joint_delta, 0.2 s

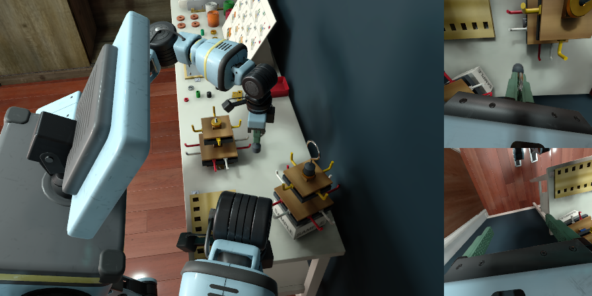R joints 154 44 -96 112 -55 99 -110, 388 -189 1182, 0 0 -100, 0 100 0, 110. L joints 135 52 -108 99 102 -87 29, 513 302 1012, 0 0 -100, 27 96 0, 4. Torso joints 425. Base. Camera 342 -451 1837, 6 66 -75, 99 -13 -3

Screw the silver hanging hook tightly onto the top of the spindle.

L523536518531510464414496 B500500500
